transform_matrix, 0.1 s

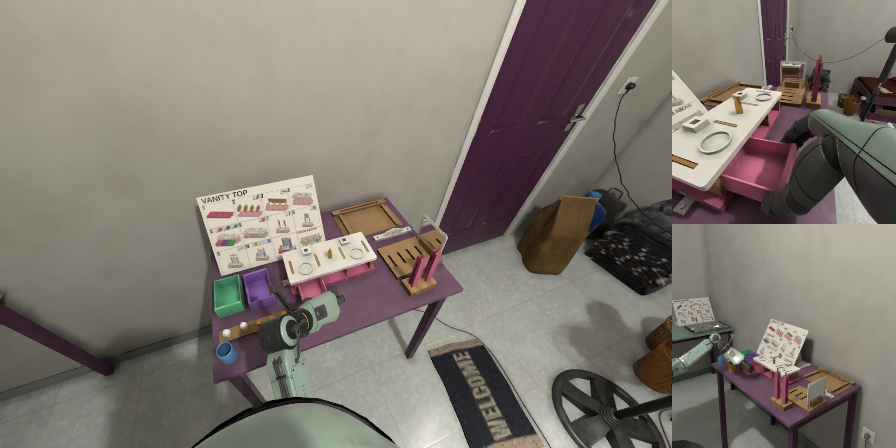R 510 -145 69, 56 -3 -83, -5 -100 0, 78, tips 20 7 149, 31 103 150, 8 103 150, -14 52 67. Base. Head -23 43. Camera 105 -33 805, 67 -29 -69, -40 -92 0
matrix: 0.829 -0.052 0.557 0.510 -0.041 -0.999 -0.032 -0.145 0.557 0.004 -0.830 0.069; gripper: 0.078; thumb: 0.020 0.007 0.149; index: 0.031 0.103 0.150; middle: 0.008 0.103 0.150; ring: -0.014 0.052 0.067
base: 0.000 0.000 0.000
head: -0.409 0.759

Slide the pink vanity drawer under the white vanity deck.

matrix: 0.804 -0.056 0.592 0.532 -0.044 -0.998 -0.034 -0.145 0.593 0.002 -0.805 0.065; gripper: 0.063; thumb: 0.021 0.027 0.148; index: 0.030 0.093 0.150; middle: 0.008 0.093 0.149
head: -0.409 0.761
